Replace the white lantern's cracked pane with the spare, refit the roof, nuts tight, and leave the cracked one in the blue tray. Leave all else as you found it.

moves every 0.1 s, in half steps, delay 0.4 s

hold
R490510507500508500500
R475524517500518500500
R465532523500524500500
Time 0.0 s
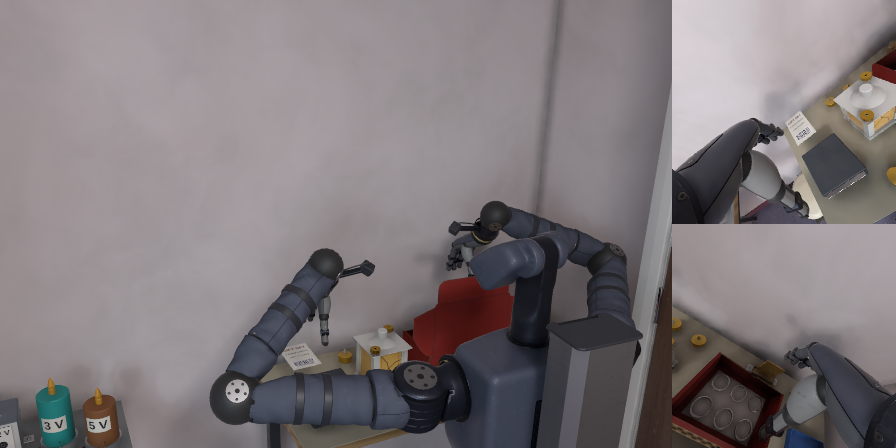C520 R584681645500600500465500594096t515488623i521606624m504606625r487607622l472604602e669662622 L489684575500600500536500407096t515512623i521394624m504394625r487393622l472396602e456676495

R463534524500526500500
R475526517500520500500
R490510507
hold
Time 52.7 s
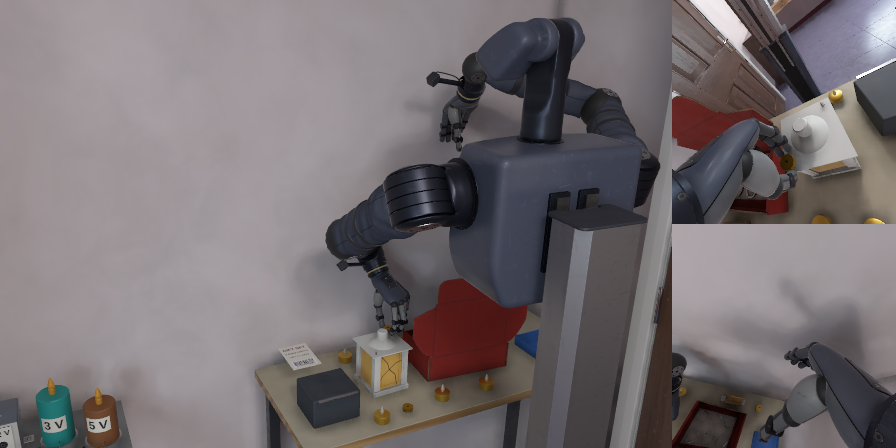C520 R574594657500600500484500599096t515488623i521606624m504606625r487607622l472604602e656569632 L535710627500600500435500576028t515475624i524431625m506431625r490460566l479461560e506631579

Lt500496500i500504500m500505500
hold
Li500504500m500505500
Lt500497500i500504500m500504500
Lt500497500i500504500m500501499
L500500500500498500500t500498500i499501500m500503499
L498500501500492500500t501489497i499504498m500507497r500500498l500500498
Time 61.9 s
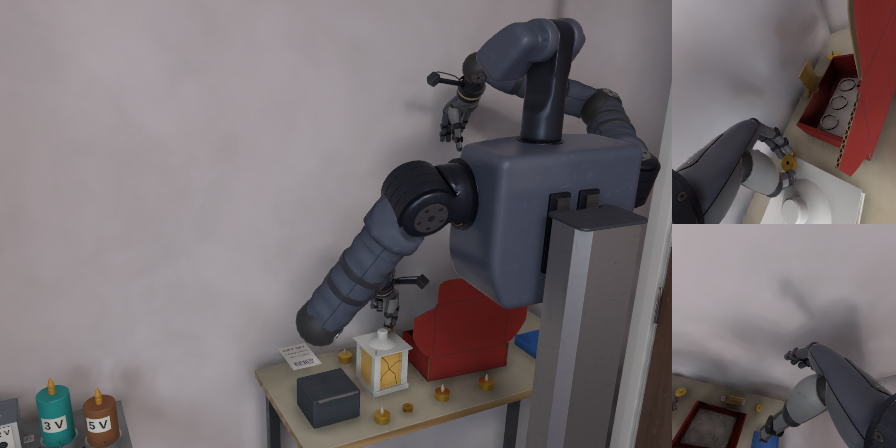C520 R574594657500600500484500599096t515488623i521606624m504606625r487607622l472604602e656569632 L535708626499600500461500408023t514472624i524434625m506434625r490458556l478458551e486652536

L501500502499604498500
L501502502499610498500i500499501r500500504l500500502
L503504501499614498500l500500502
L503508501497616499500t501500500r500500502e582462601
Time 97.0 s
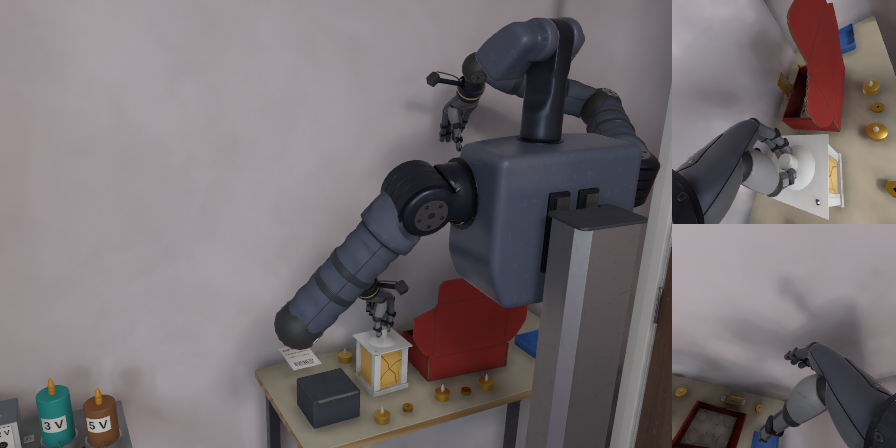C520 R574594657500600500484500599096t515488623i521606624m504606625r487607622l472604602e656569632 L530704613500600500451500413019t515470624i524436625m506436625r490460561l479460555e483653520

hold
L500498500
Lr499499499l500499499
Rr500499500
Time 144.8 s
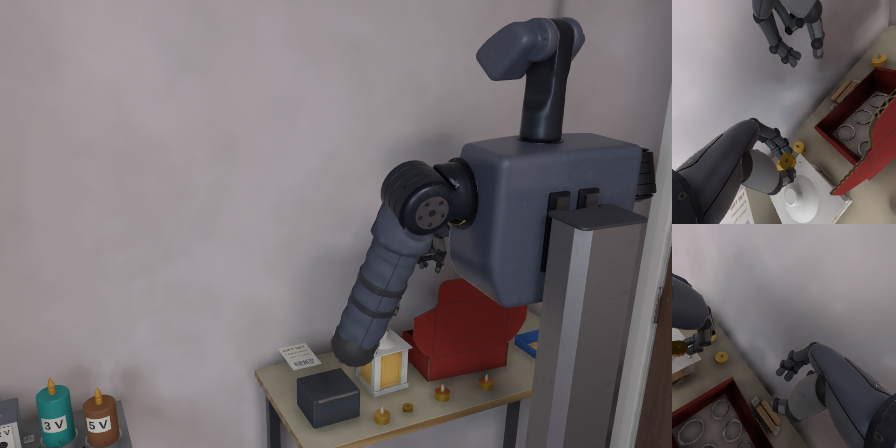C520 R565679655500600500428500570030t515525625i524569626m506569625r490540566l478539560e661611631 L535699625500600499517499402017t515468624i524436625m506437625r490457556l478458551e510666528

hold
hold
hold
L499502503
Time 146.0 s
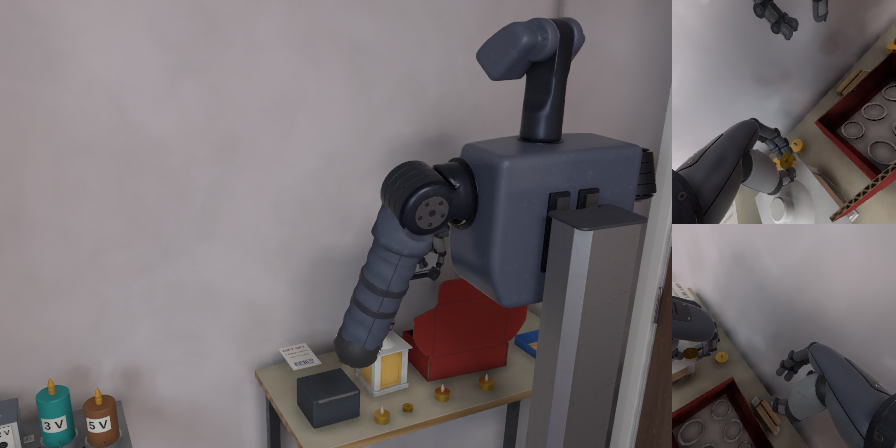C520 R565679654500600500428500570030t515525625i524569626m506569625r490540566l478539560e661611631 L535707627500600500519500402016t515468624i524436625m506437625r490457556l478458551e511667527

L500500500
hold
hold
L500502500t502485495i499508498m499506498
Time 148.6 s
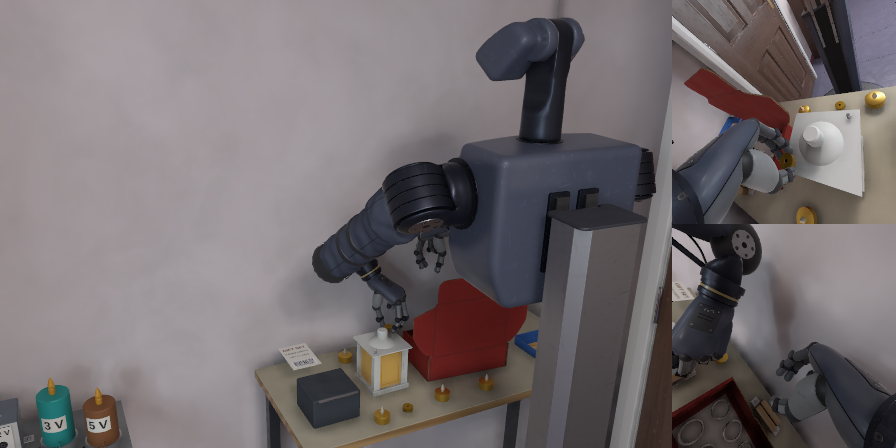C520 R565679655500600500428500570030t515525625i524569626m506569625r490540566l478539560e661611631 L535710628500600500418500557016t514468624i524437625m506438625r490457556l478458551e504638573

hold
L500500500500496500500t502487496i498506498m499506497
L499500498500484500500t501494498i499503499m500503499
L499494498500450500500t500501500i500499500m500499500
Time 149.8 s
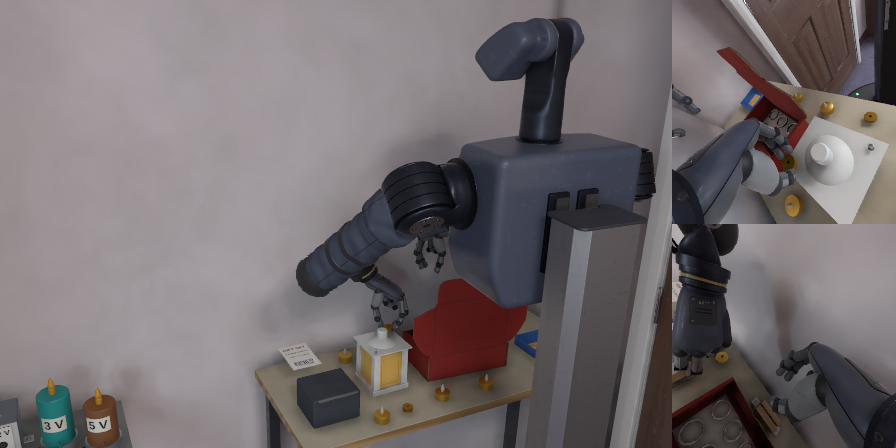C520 R564679654500600500428500570030t515525625i524569626m506569625r490540566l478539560e661611631 L534707627499600500401499483024t514472624i524433625m506433625r490457556l478458551e488646551

L501504502503392501500l500500502
L503508501503392501500r500499503e602562451
L503512501503394501500r500500502l500500502e624558466
L501510502501426502500r500500502
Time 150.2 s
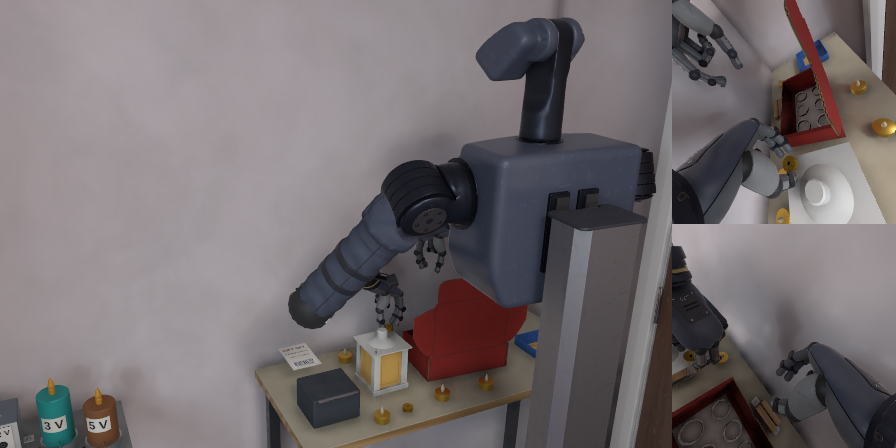C520 R565679655500600500428500570030t515525625i524569626m506569625r490540566l479539560e661611631 L535707627500600499441499420027t515474624i524433625m506433625r490460561l478460555e492656534

L500502500501468502500l500500502
hold
hold
L498500501t500497500i499502500m500502500l501501501
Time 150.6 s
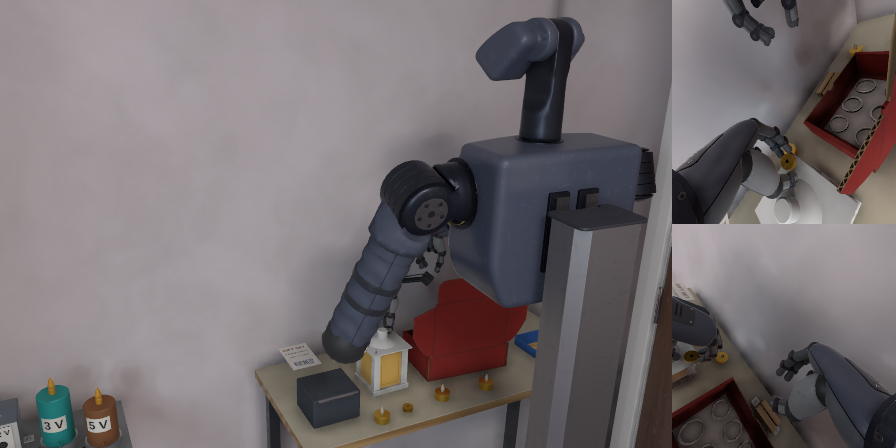C520 R565679654500600500428500570030t515525625i524569626m506569625r490540566l479539560e661611631 L535710627501600500512499401027t515474624i524433625m506433625r490460565l478460557e513667527

L499500503t500495500i499505500m500505500
L501500502501502502500t500495500m500505500
Lt500495500i500505500m500505500
L500500500500508500500t501494498i500502499m500502499r500500499
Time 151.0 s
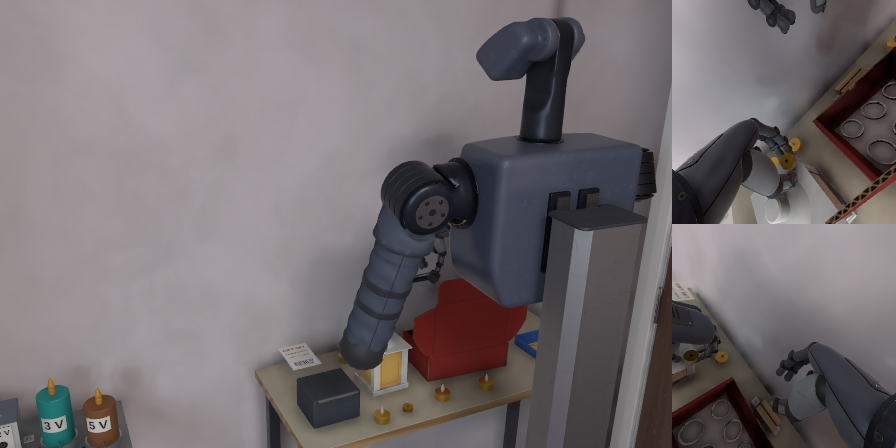C520 R564679654500600500428500570030t515525625i524569626m506569625r490540566l478539560e661611631 L535710627500600500519500402026t515474624i524433625m506433625r490460566l478460559e514667527

L500500500500520500500t501486496i499506498m500504498r500500497l500499498
L500500500500554500500t502481493i499509497m499507496l501500497
L500500500500586500500r500500497l501500497
L498500501499600498500t502481494i498511497m500509497r500500497l501500497
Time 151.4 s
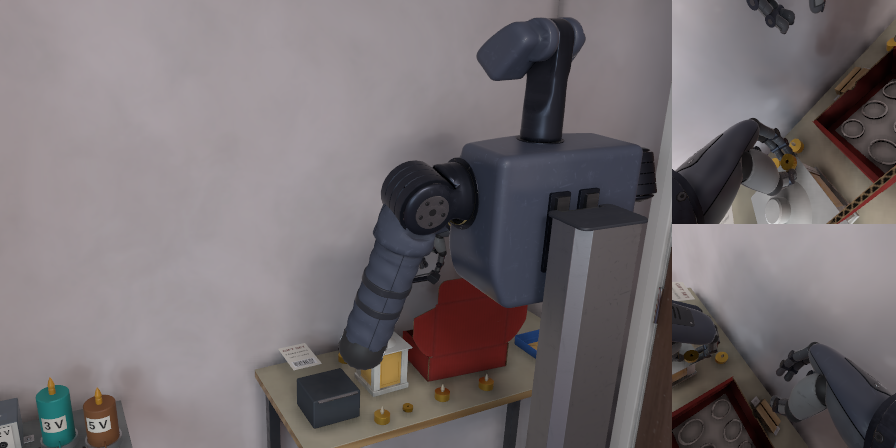C520 R565679654500600500428500570030t515525625i524569626m506569625r490540566l479539560e661611631 L535710627500600500518500402019t515471625i524436626m506438626r490460566l479461559e513667527

L498498501499602498500t501482494r500500497
L498498501499602498500r500500497l500500498
L497500499499602498500r500500497l500500498e475456567
L499500498499602498500
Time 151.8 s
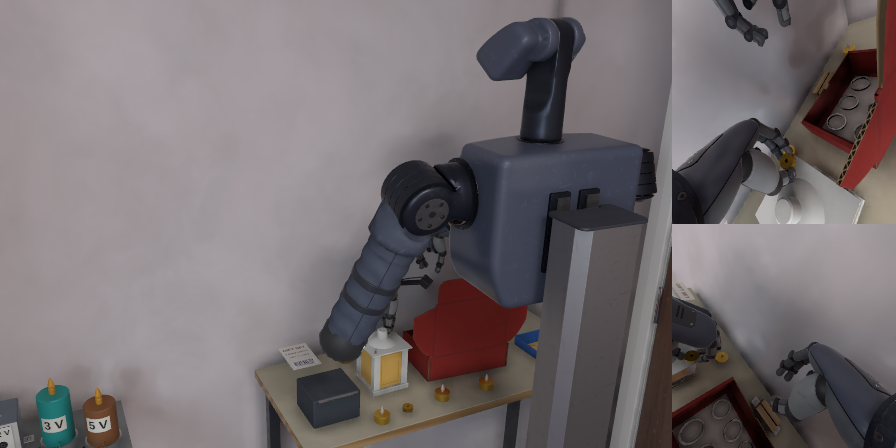C520 R565679654500600500428500570030t515525625i524569626m506569625r490540566l478539560e661611631 L535710627499600500472500404015t516468624i524437625m505438624r490460562l479461556e496659532

L499500498499604498500r500499498l500499498
L499500498499606498500
L499500498500608500500
L499498498500608500500m500509496r499499499l500499499
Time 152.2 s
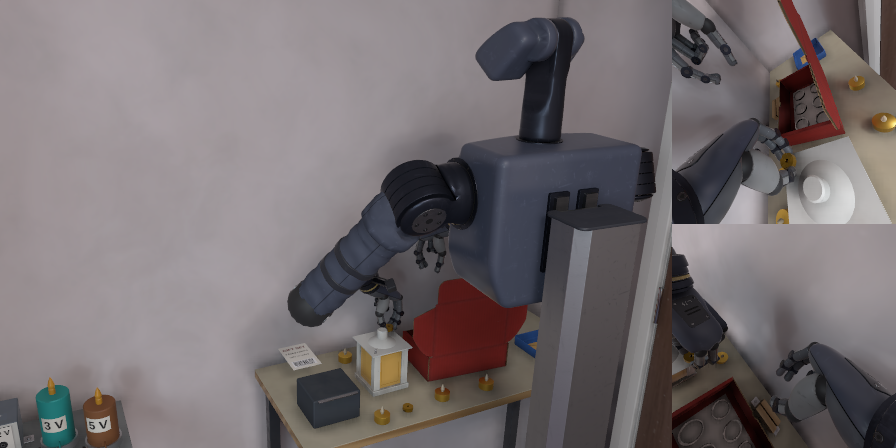C520 R565679655500600500429500570030t515525625i524569626m506569625r490540566l478539560e661611631 L535710628499600500414499450015t516468624i524436626m506438625r491460559l479461553e489649546

L499498498498604501500
L499498498498570501500
L499498498498528501500r500499499l500499500
hold
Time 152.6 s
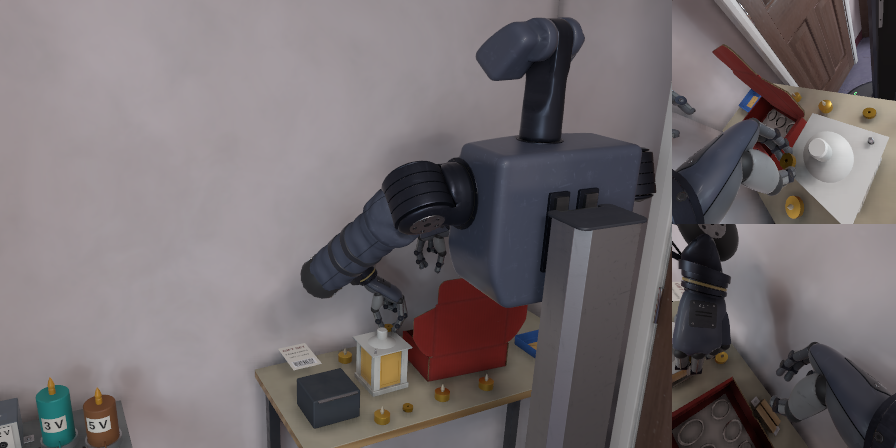C520 R565679655500600500428500570030t515525625i524569626m506569625r490540566l478539560e661611631 L535710628500600501404500526015t515468624i524437626m506438625r491459557l479460552e499641566

L498498497
hold
hold
L501500497501496502500t501484495i499509497m500507497r500499500
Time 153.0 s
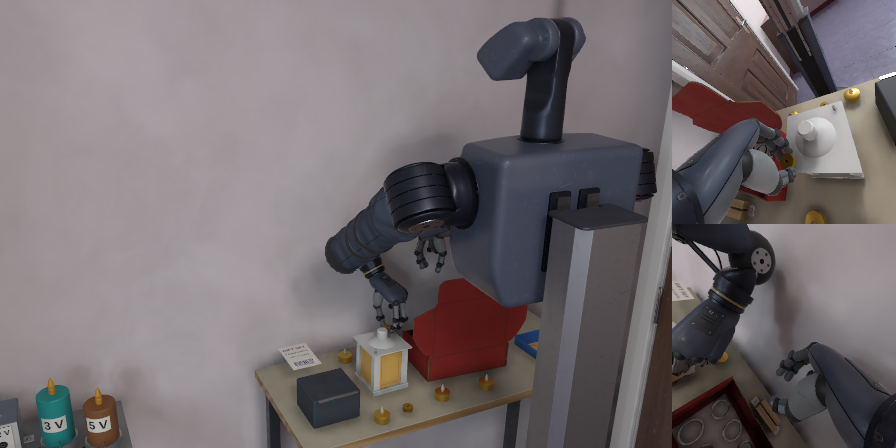C520 R565679655500600500428500570030t515525625i524569626m506569625r490540566l478539560e661611631 L535710628500600499422500563015t515468624i524437625m506438625r490458556l478458551e506637574

L501500497501486502500t500493498i499504499m500503499
L499494498502450499500t500501500i500499500m500499500r500501500
L499488498502412499500t501501500i500498500m500498500r500501500
L499484498502394499500t501502500i500497500m500497500e425536406
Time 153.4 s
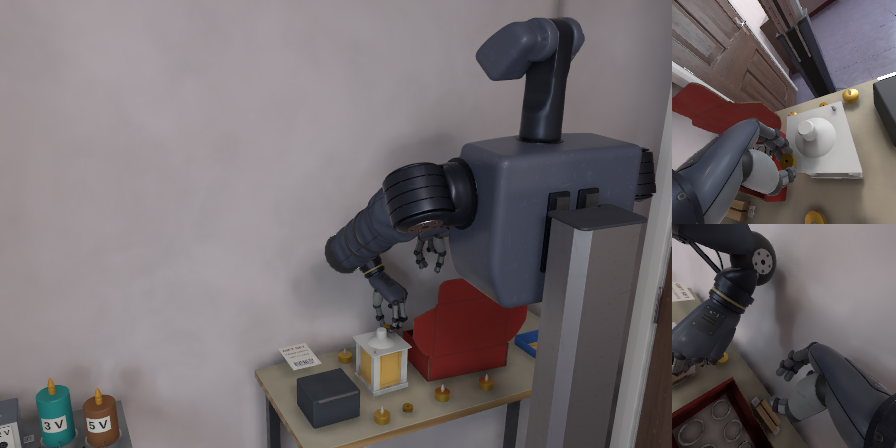C520 R565679655500600500428500570030t515525625i524569626m506569625r490540566l478539560e661611631 L535710628500600500422500563016t515468624i524437625m506438625r490458556l478458551e506637574

L499486498502390499500t501503500i500497500m500497500
L500492500502390499500
L503496501502390499500
L506496501502394499500m500499500r500501502l500501501e499544412
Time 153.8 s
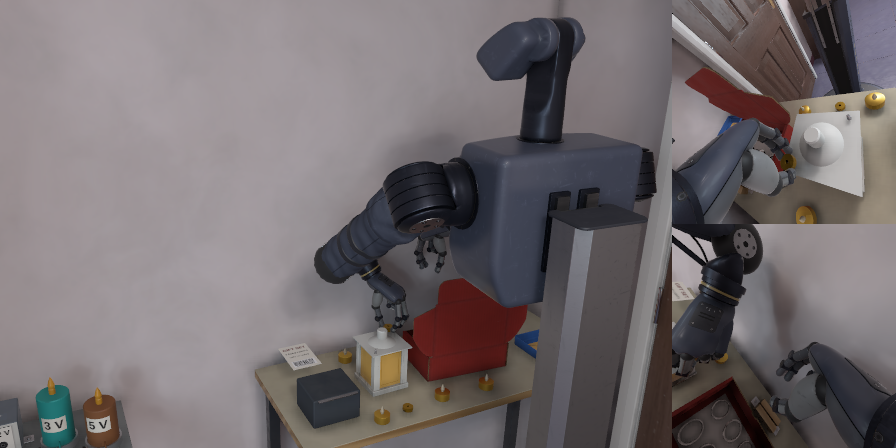C520 R565679655500600500428500570030t515525625i524569626m506569625r490540566l479539560e661611631 L535708628499600500403499523020t515471624i524435626m506436625r490458556l478458551e494643560

L503498501503396498500t500501500r500501504l501502505e525554418
L503500501503394498500l500501503
L503504501503392501500r500501506l501502503e574560441
L501508502503390501500l501502503
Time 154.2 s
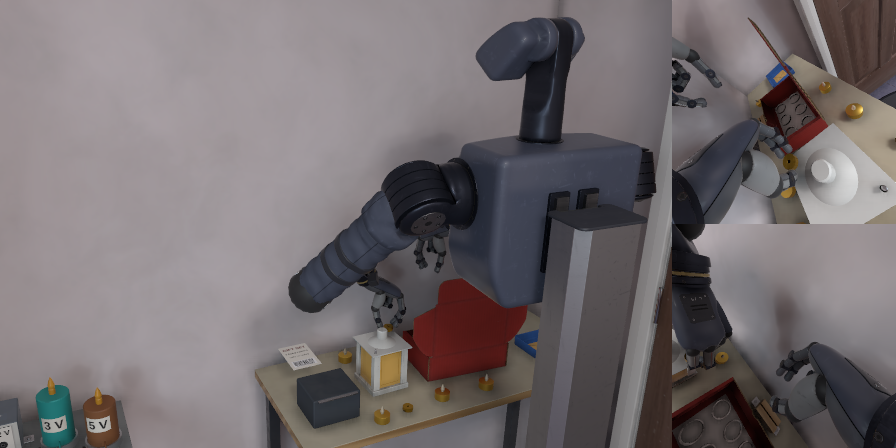C520 R565679654500600500428500570030t515525625i524569626m506569625r490540566l479539560e661611631 L534707627499600499416498446025t515473624i524432626m506433625r490458556l478458551e488651541

L501510502503394501500r500500504
L501506502503430501500r500500502
L500500500504472502500r500500502l500500501
hold
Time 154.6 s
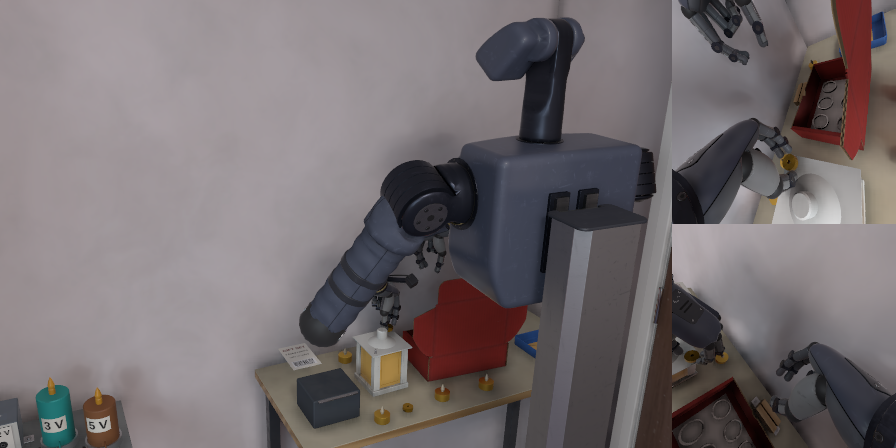C520 R564679654500600500428500570030t515525625i524569626m506569625r490540566l479539560e661611631 L535709627500600499477499403026t515474624i524432626m506433625r490460563l479461556e503663529

L497500499500498500500l500499501
hold
Ll500499501
Ll500500501
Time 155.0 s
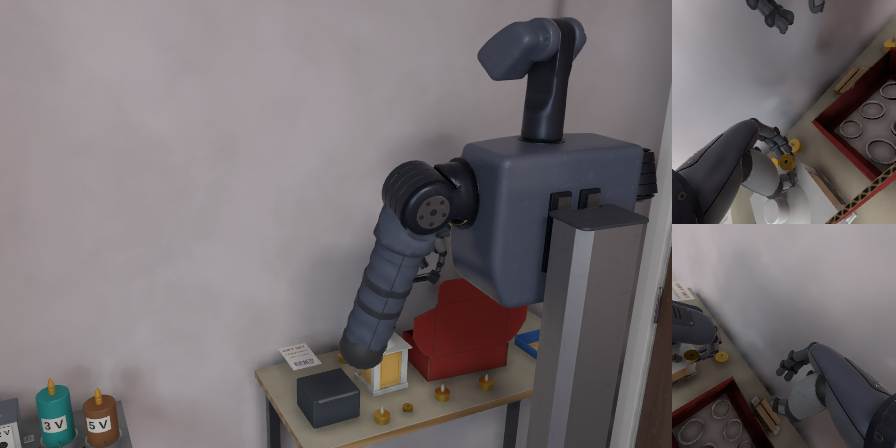C520 R565679655500600500428500570030t515525625i524569626m506569625r490540566l478539560e661611631 L535710627500600500519501402026t515474624i524432626m506433625r490460566l479462558e513667527

hold
L500500500t500495500i500506500m500505500
L501500502
L501500502500502500500i500506500m500505500
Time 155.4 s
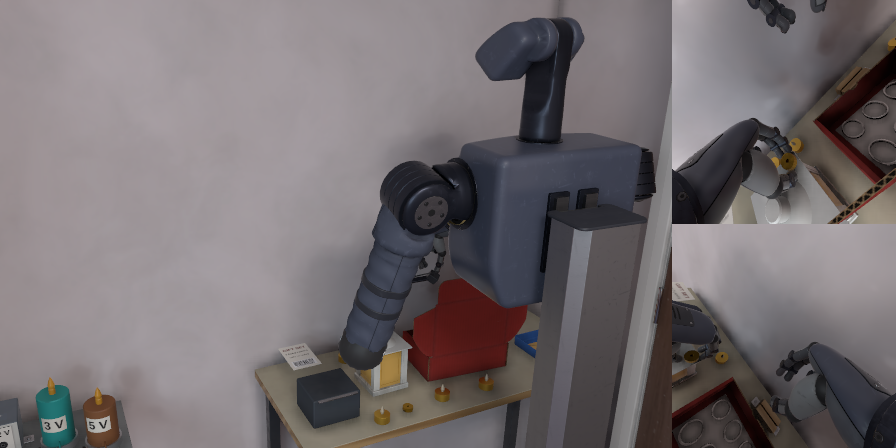C520 R565679654500600500428500570030t515525625i524569626m506569625r490540566l479539560e661611631 L535710627500600500519500402026t515474624i524432626m506433625r490460566l479461559e514667527

Li499503499m500501499
L500500500500504500500t501490497i499505498m500504498r500500498l500500499
L500500500500510500500t502483495i498508497m500507497r500500497l501500497
L500498500500532500500t502480494i498510497m500509497
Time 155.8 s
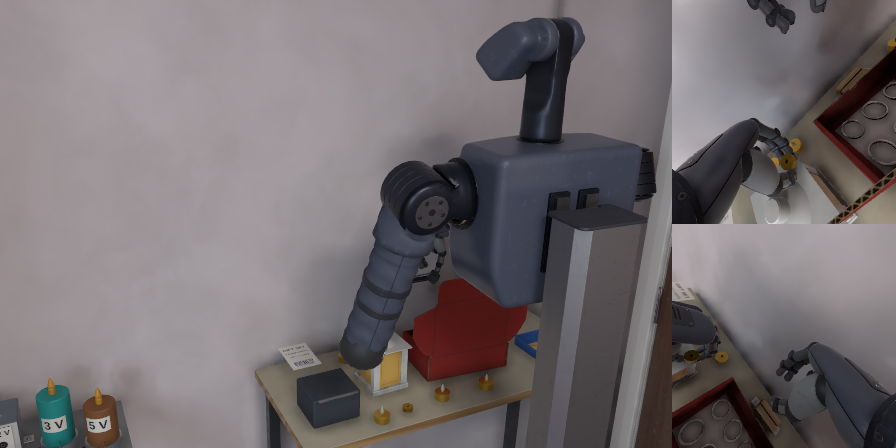C520 R564679654500600500428500570030t515525625i524569626m506569625r490540566l479539560e661611631 L535710628500600500519500402019t515471624i524437626m506436626r490460566l479461560e514667527

L500498500500568500500t502481494r500500497l501499497
L500500500500594500500i499510497r500500497
L500500500500602500500m500509496r500500497l500500498
L500500500499602498500r500500497l500500498
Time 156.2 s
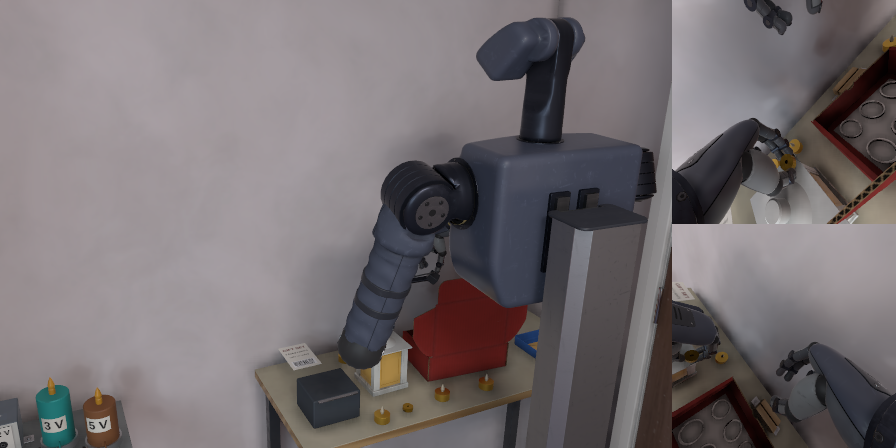C520 R565679654500600500428500570030t515525625i524569626m506569625r490540566l478539560e661611631 L535710627500600500512500401016t515469624i524438625m506437625r490460564l479461558e510666527

L498498501499602498500e456448563
L499498498499602498500t501481494r500499497l500499498
L500500500499604498500
L500500500499606498500
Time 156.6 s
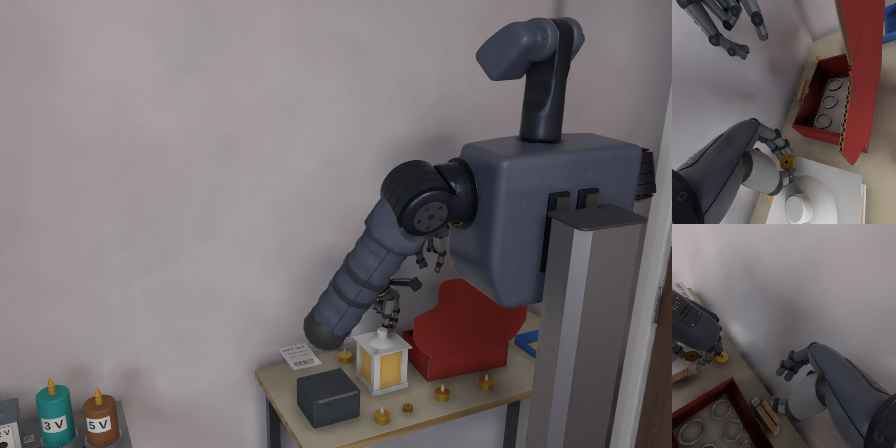C520 R564679654500600500428500570030t515525625i524569626m506569625r490540566l479539560e661611631 L535710628499600500447499415016t516469624i524438625m506438625r491460561l479461555e491654536

L499498498499606498500t501482494r499499499l500499498
L500498500498606501500
L500500500498606501500t501483494r499499499
L499498498500594500500
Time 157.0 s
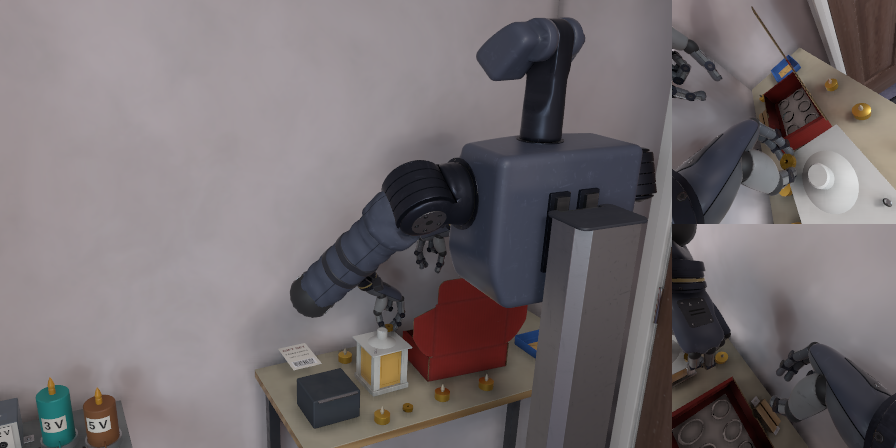C520 R565679654500600500429500570030t515525625i524569626m506569625r490540566l478539560e661611631 L535710628499600500403499475015t516469624i525438625m506438625r491459558l479460553e491646553

L499498498500554500500
Lm499508497r500498499
hold
hold
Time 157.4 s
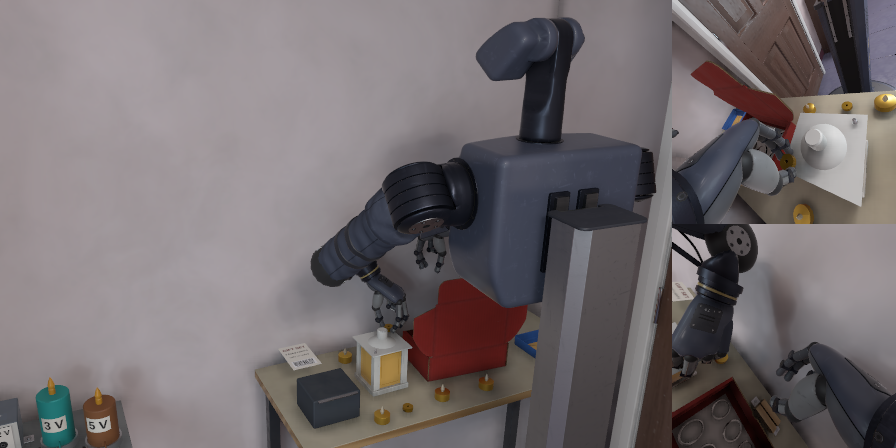C520 R565679655500600500428500570030t515525625i524569626m506569625r490540566l479539560e661611631 L535710628500600500414500551016t515469624i525438625m507438625r490458557l478459551e504638572

L500498500500496500500t501489497i499506498m500506498
L500498500500486500500t500497500i500501500m500501500r500501500
L500494500500450500500t500501500i500499500m500499500
L500488500500414500500t501502500i500498500m500498500
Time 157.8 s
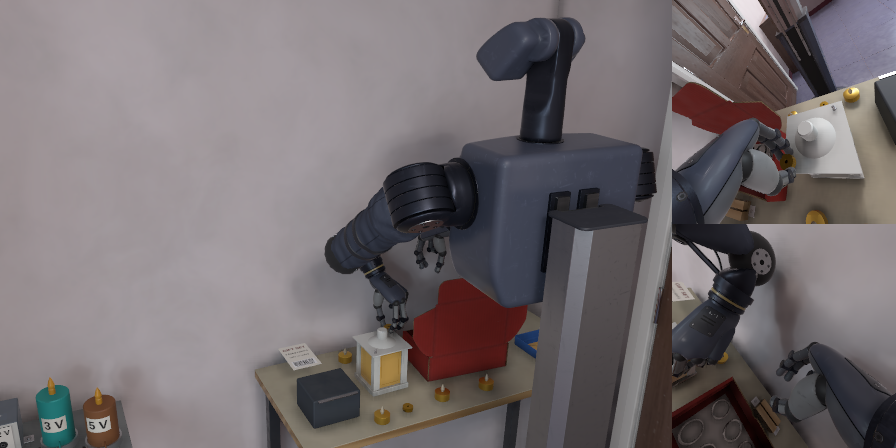C520 R565679654500600500428500570030t515525625i524569626m506569625r490540566l479539560e661611631 L535710628500600500422500563015t515468624i524438625m506438625r490457556l478459551e506637574

L500484500500396500500t501503500i500497500m500496500e429536408
L499488498502394499500t501503500i500497500
L501494497502392499500i500496500r500500501l500500501
L503498498502392499500i499498500r500501504l500501501
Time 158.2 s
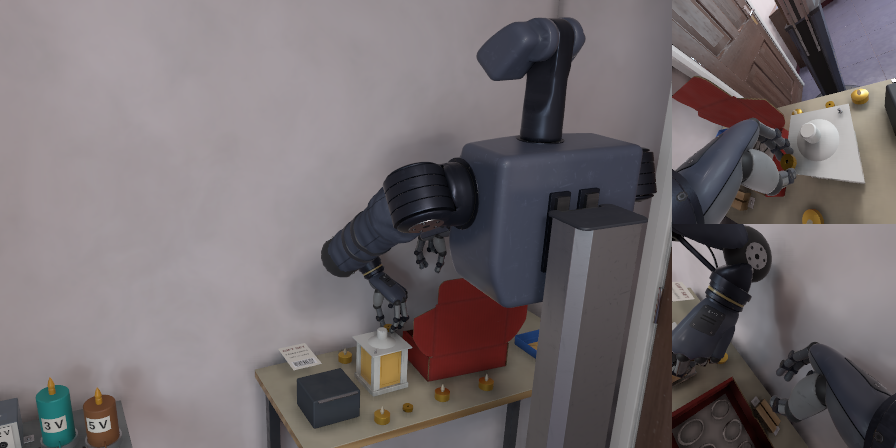C520 R565679655500600500428500570030t515525625i524569626m506569625r490540566l478539560e661611631 L535709628499600500409499541019t515470624i525436626m506436625r490458556l478459551e498642565

L504500499502396499500t500501500m501499500l500501504e500542413
L503500501502398499500r500502506l501503505e527552422
L502504499501396502500r500501505l501501506
L503508501501394502500r500501505
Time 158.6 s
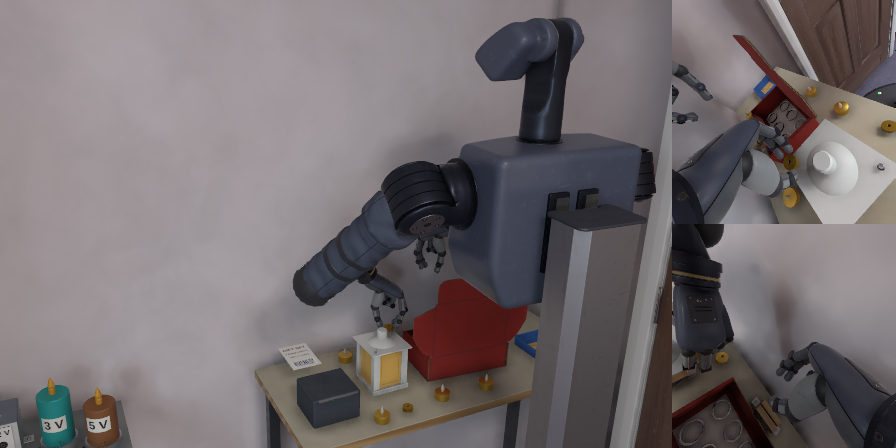C520 R564679654500600500428500570030t515525625i524569626m506569625r490540566l479539560e661611631 L535707628499600499407499463026t515473624i525432626m506433626r490458557l478459551e488648546

L503512501503392501500r500500502l500499503
L503514501501396502500r500500502l500500502
L502510499499430503500
hold
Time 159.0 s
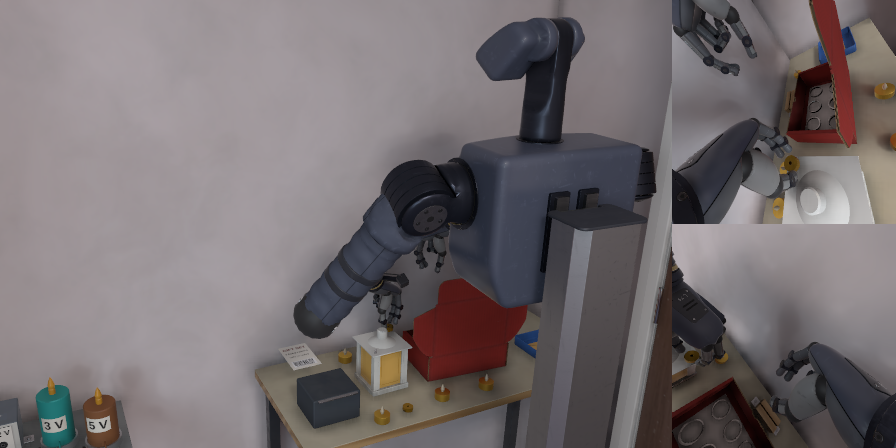C520 R565679654500600500428500570030t515525625i524569626m506569625r490540566l478539560e661611631 L535707627500600499459499409027t515474624i524432626m507432626r490460564l479461557e497660531

hold
L497504499501500502500
hold
L502500499
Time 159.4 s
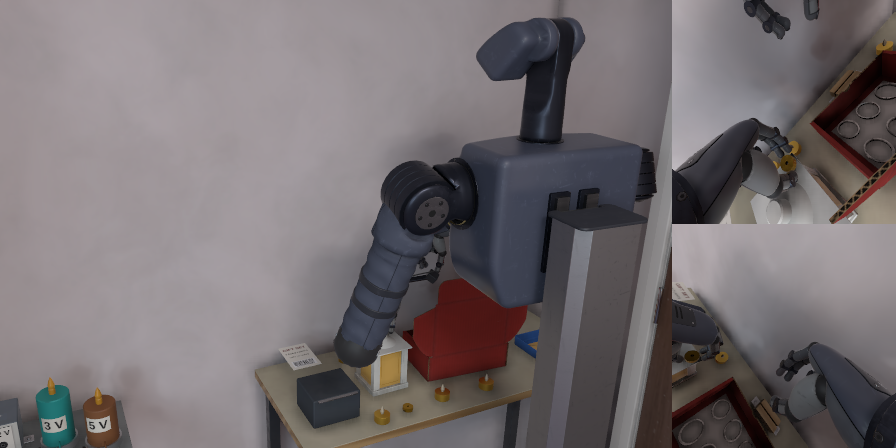C520 R565679654500600500428500570030t515525625i524569626m506569625r490540566l479539560e661611631 L535709628501600500518500402027t515474624i524432626m507432626r490460566l478461560e513667527

hold
hold
hold
L501500502
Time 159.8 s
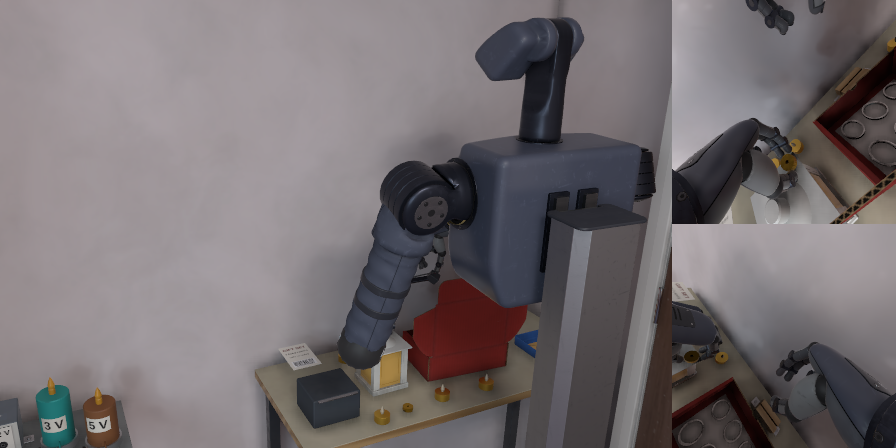C520 R564679654500600500428500570030t515525625i524569626m506569625r490540566l479539560e661611631 L535710628500600501519501402027t515474624i524432626m507432626r490460566l478461560e513667527

hold
L502500499
hold
hold
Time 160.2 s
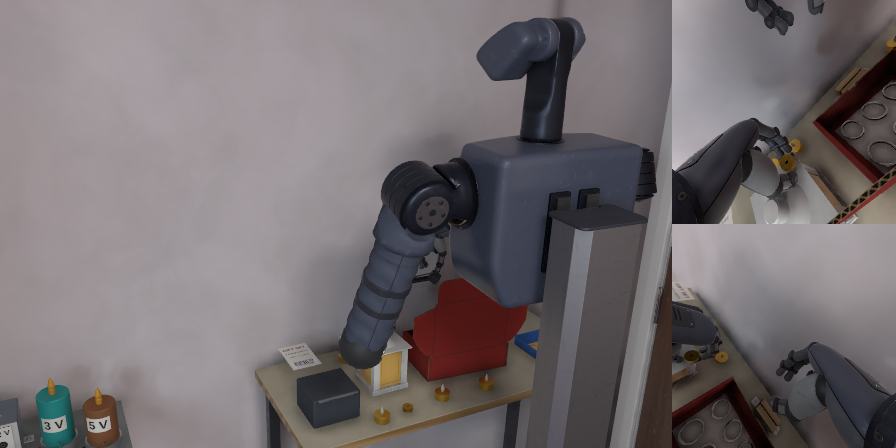C520 R565679654500600500428500570030t515525625i524569626m506569625r490540566l478539560e661611631 L535710628500600501519501402027t515474624i524432626m507432626r490460566l478461560e513667527

Lt500495500i500507500m500506500
L499500498499500498500
L499500498t500495500m500506500
L499500498500502500500t500498499i499503499m500502499
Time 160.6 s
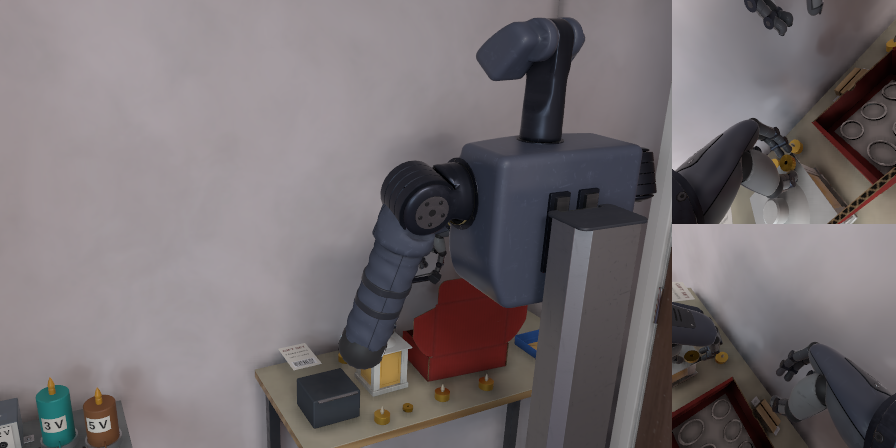C520 R565679654500600500428500570030t515525625i524569626m506569625r490540566l479539560e661611631 L535710628500600501519501402027t515474624i524432626m507432626r490460566l478461560e513667527

L499500498498508501500t500492497i499505498m499505497r500500498l500500498
L499500498498520501500t501485495i499508497m499508496r500500497l501500497
L499500498500554500500t501482494i498510497m499510496r500500497
L499500498500588500500t501482494i498510497m500510496r500500497l501499497
